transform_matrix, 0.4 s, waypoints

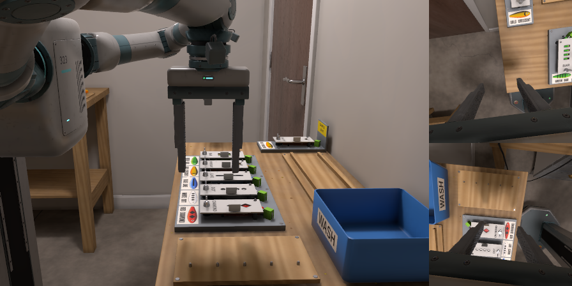R 440 -283 127, 0 0 -100, -100 5 0, 80. L 449 324 135, 0 0 -100, 2 -100 0, 80. Base. Camera 427 -909 350, 4 96 -28, 100 -4 0
right matrix: -0.052 -0.999 0.001 0.440 -0.999 0.052 0.004 -0.283 -0.004 0.000 -1.000 0.127; gripper: 0.080
left matrix: 1.000 0.018 -0.005 0.449 0.018 -1.000 0.001 0.324 -0.005 -0.001 -1.000 0.135; gripper: 0.080
base: 0.000 0.000 0.000

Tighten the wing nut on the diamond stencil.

right matrix: -0.052 -0.999 -0.003 0.446 -0.999 0.052 0.000 -0.396 0.000 0.003 -1.000 0.136
left matrix: 1.000 0.018 -0.005 0.449 0.018 -1.000 0.002 0.324 -0.005 -0.002 -1.000 0.135
